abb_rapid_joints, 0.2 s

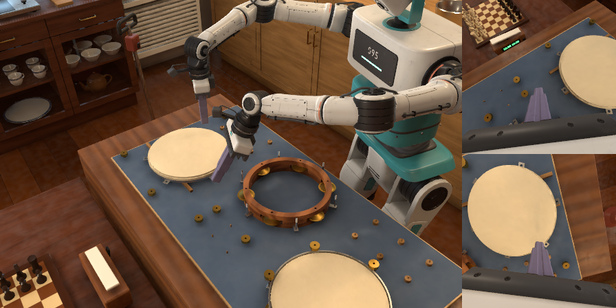R joints 101 32 -109 63 -75 82 -140, 589 -258 90, 0 1 -100, -20 -98 -1, 0. L joints 101 14 -110 74 -97 59 -125, 646 41 95, 45 -9 -89, -19 -98 0, 0. Torso joints 384. Base. Camera 903 985 953, -24 -75 -62, -94 34 -5
T_ROB_R: MoveAbsJ [101.0,31.6,-109.4,63.1,-74.8,82.3,-139.9], vmax, fine, tool0;
T_ROB_R: g_MoveTo 0.0;
T_ROB_L: MoveAbsJ [100.9,13.8,-110.2,74.0,-97.4,58.6,-125.4], vmax, fine, tool0;
T_ROB_L: g_MoveTo 0.0;
Set_torso [384.2];
Set_base [0.0,0.0,0.0];

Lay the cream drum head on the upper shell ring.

T_ROB_R: MoveAbsJ [98.7,29.6,-108.7,50.0,-74.7,84.0,-149.4], vmax, fine, tool0;
T_ROB_L: MoveAbsJ [97.1,3.6,-107.8,56.5,-94.2,58.6,-134.7], vmax, fine, tool0;
T_ROB_L: g_MoveTo 0.3;
Set_base [0.0,0.1,0.0];
